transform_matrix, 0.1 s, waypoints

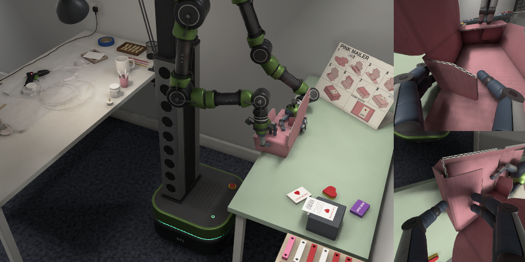R 405 -101 876, 21 48 -85, 0 87 49, 43, tips 0 -31 146, 12 30 146, -12 28 146. L 456 90 822, 25 -95 -21, -95 -20 -23, 69, tips 0 42 145, 12 -46 147, -12 -42 147. Base. Camera 803 -1580 2052, -37 71 -60, 89 46 0
right matrix: -0.977 0.004 0.211 0.405 0.108 0.869 0.483 -0.101 -0.182 0.495 -0.850 0.876; gripper: 0.043; thumb: 0.000 -0.031 0.146; index: 0.012 0.030 0.146; middle: -0.012 0.028 0.146
left matrix: -0.181 -0.952 0.247 0.456 -0.258 -0.196 -0.946 0.090 0.949 -0.235 -0.210 0.822; gripper: 0.069; thumb: 0.000 0.042 0.145; index: 0.012 -0.046 0.147; middle: -0.012 -0.042 0.147
base: 0.000 0.000 0.000

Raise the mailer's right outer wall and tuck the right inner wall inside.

right matrix: -0.978 0.005 0.211 0.405 0.106 0.875 0.473 -0.101 -0.182 0.485 -0.855 0.875; gripper: 0.042; thumb: 0.000 -0.030 0.146; middle: -0.012 0.028 0.147
left matrix: -0.201 -0.944 0.260 0.457 -0.286 -0.197 -0.938 0.091 0.937 -0.263 -0.230 0.816; gripper: 0.067; index: 0.012 -0.043 0.147
base: 0.001 0.000 0.000
